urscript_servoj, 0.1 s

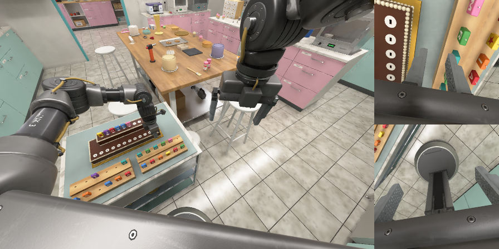R joints 156 8 -127 122 -34 43 -156, 377 -86 499, 0 0 -100, 0 -100 0, 110. L joints 84 32 -106 90 -71 -6 96, 536 263 135, 0 1 -100, -79 -62 -1, 29. Torso joints 859. Camera 126 11 750, 64 9 -77, 13 -99 0
servoj([2.7180, 0.1478, -2.2120, 2.1359, -0.5993, 0.7589, -2.7149]) # right
rq_move(0) # right
servoj([1.4630, 0.5618, -1.8473, 1.5686, -1.2410, -0.0961, 1.6687]) # left
rq_move(188) # left
set_torso([0.859])

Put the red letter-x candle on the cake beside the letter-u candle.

servoj([1.4269, 0.4614, -1.8252, 1.6234, -1.2563, -0.1462, 1.8193]) # left
